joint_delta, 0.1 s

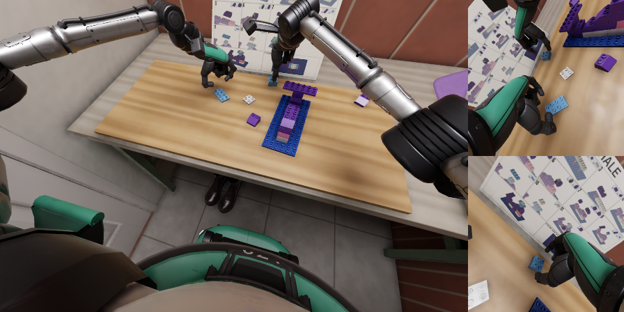R joints 80 4 -63 58 35 -70 41, 683 33 63, 1 0 -100, 99 14 1, 33, tips 15 14 125, 15 80 125, 6 43 74, -10 40 66, -21 39 60. L joints 97 56 -94 93 93 -51 -8, 581 201 61, -5 4 -100, -73 68 6, 25, tips 17 -19 106, 16 -75 108, 7 -44 74, -10 -40 66, -21 -39 60. Torso joints 210. Base. Camera 141 20 420, 46 16 -87, 25 -97 -4

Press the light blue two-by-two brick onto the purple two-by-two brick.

R500501500502500500500501i500501500m500500500r500499499l500500500 L500500500501500500500501t500500500i500500500m500500500l500500500 B500500500
